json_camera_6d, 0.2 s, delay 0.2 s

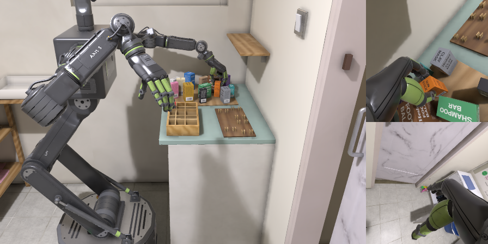R -79 -62 932, -1 90 45, 80 27 -54, 96, tips 15 -12 123, 21 106 124, 4 106 125, -13 107 122, -28 104 102. L 197 -218 1804, 0 89 45, -96 -13 25, 26, tips 17 -26 124, 21 -67 126, 4 -66 126, -10 -40 66, -21 -39 60. Base. Camera 708, 0 -89 -45
{"right": {"position": [-0.079, -0.062, 0.932], "rotation": [0.604, -0.351, 0.716, 0.797, 0.273, -0.538], "gripper": 0.096, "thumb": [0.015, -0.012, 0.123], "index": [0.021, 0.106, 0.124], "middle": [0.004, 0.106, 0.125], "ring": [-0.013, 0.107, 0.122], "little": [-0.028, 0.104, 0.102]}, "left": {"position": [0.197, -0.218, 1.804], "rotation": [-0.277, 0.436, -0.856, -0.961, -0.129, 0.245], "gripper": 0.026, "thumb": [0.017, -0.026, 0.124], "index": [0.021, -0.067, 0.126], "middle": [0.004, -0.066, 0.126], "ring": [-0.010, -0.040, 0.066], "little": [-0.021, -0.039, 0.060]}, "base": [0.000, 0.000, 0.000]}

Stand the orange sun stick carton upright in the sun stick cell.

{"right": {"position": [-0.079, -0.062, 0.932], "rotation": [0.604, -0.353, 0.715, 0.797, 0.272, -0.539], "gripper": 0.096, "thumb": [0.015, -0.012, 0.123], "index": [0.021, 0.106, 0.124], "middle": [0.004, 0.106, 0.125], "ring": [-0.013, 0.107, 0.122], "little": [-0.028, 0.104, 0.102]}, "left": {"position": [0.178, -0.255, 1.733], "rotation": [-0.472, 0.404, -0.784, -0.882, -0.213, 0.421], "gripper": 0.011, "thumb": [0.017, -0.041, 0.120], "index": [0.020, -0.058, 0.124], "middle": [0.005, -0.059, 0.123], "ring": [-0.010, -0.040, 0.066], "little": [-0.021, -0.039, 0.060]}, "base": [0.000, 0.000, 0.000]}
